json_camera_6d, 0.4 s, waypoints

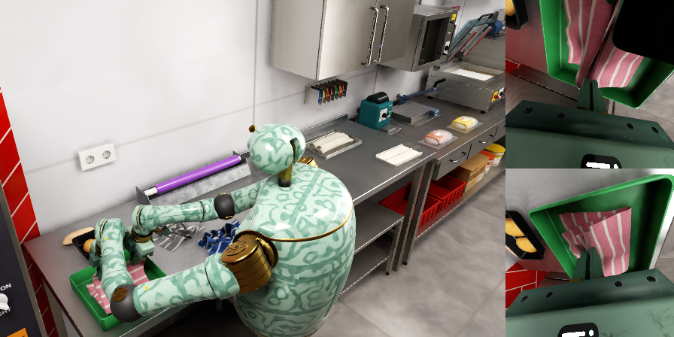R -409 318 1448, -34 78 53, 63 60 -49, 4. L -499 351 1381, -33 77 54, 63 61 -49, 2. Base. Camera 1105, 3 -88 -48
{"right": {"position": [-0.409, 0.318, 1.448], "rotation": [0.696, -0.171, 0.698, 0.635, 0.601, -0.486], "gripper": 0.004}, "left": {"position": [-0.499, 0.351, 1.381], "rotation": [0.705, -0.178, 0.686, 0.628, 0.607, -0.487], "gripper": 0.002}, "base": [0.000, 0.000, 0.000]}

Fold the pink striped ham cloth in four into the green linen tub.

{"right": {"position": [-0.422, 0.328, 1.470], "rotation": [0.699, -0.170, 0.694, 0.640, 0.582, -0.502], "gripper": 0.006}, "left": {"position": [-0.512, 0.362, 1.403], "rotation": [0.704, -0.174, 0.688, 0.637, 0.585, -0.503], "gripper": 0.000}, "base": [0.000, 0.000, 0.000]}
